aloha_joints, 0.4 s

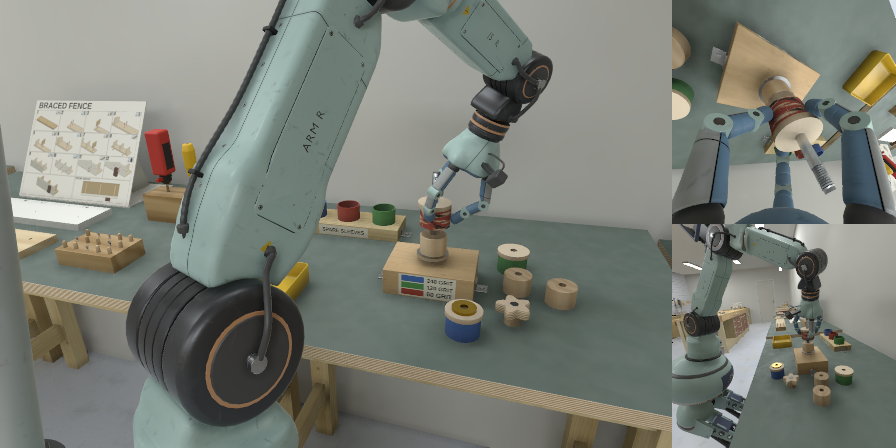R joints 27 21 88 26 74 -127, 457 -131 149, 0 39 -92, 0 92 39, 47, tips 0 -23 146, 32 17 148, -32 16 148. Torso joints 167. Base. Camera -312 -226 458, 86 33 -40, 34 -94 -5
[0.466, 0.363, 1.539, 0.459, 1.286, -2.212, 0.33, 0.000, -0.023, 0.146, 0.032, 0.017, 0.148, -0.032, 0.016, 0.148, 0.167, 0.000, 0.000, 0.000]

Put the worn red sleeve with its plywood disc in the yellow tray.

[0.480, 0.299, 1.401, 0.442, 1.476, -2.136, 0.23, 0.000, -0.022, 0.145, 0.022, 0.014, 0.146, -0.023, 0.014, 0.146, 0.167, 0.000, 0.000, 0.000]
